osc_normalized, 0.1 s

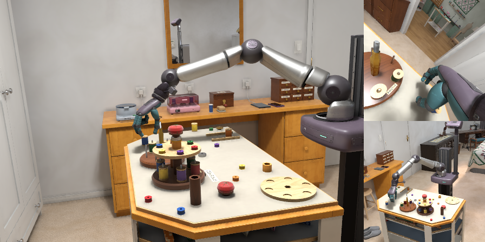R 749 -202 95, 0 1 -100, 99 17 0, 42, tips 15 19 124, 24 75 125, 7 75 125, -9 40 66, -22 39 60. Base. Camera 854 1082 432, -18 -96 -23, -98 20 -5

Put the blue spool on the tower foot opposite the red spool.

[0.010, -0.126, -0.012, 0.001, 0.001, -0.073, 0.13, 0.000, 0.000, 0.000, 0.000, 0.000, 0.000, 0.000, 0.000, 0.000, 0.000, 0.000, 0.000, 0.000, 0.000, 0.000, 0.000, 0.000, 0.000]
